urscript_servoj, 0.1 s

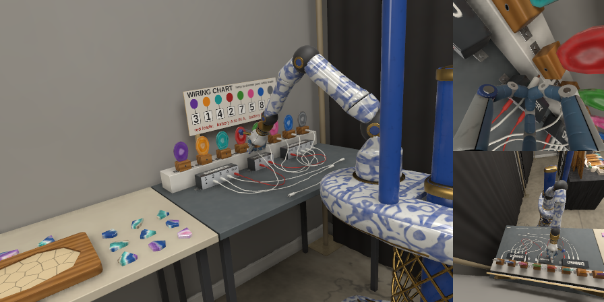R joints -17 40 -14 102 10 -3 65, 702 35 927, 68 -6 -73, 28 -90 34, 0, tips 0 -8 133, 5 4 131, -7 7 134. Torso joints 543. Base. Camera -491 943 1347, 81 -52 -26, -56 -82 -11
servoj([-0.2947, 0.7034, -0.2501, 1.7765, 0.1729, -0.0599, 1.1303])
rq_move(255)
set_thumb([0.000, -0.008, 0.133])
set_index([0.005, 0.004, 0.131])
set_middle([-0.007, 0.007, 0.134])
set_torso([0.543])
set_base([0.000, 0.000, 0.0000])

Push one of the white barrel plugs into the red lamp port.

servoj([-0.2747, 0.7044, -0.2306, 1.7753, 0.1619, -0.0641, 1.1234])
rq_move(243)
set_thumb([0.000, 0.007, 0.122])
set_index([-0.009, -0.005, 0.118])
set_middle([0.011, -0.007, 0.116])
set_base([0.000, 0.000, -0.0003])
